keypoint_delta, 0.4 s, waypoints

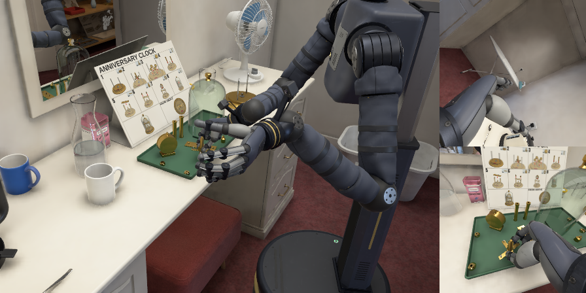R -21 704 1192, -46 85 -27, -51 0 86, 2, tips 15 34 124, 19 58 126, 7 45 63, -10 43 56, -22 42 51. L -13 383 671, -99 -12 -11, -10 -10 99, 96, tips 15 12 123, 21 -106 124, 4 -106 125, -13 -107 122, -28 -104 102. Camera 762, 3 51 86, 100 -5 0

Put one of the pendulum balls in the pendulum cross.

R565480560485500523495500517t503518493i500482492m500500500r500499501l501499501 L500500499500500500499501500
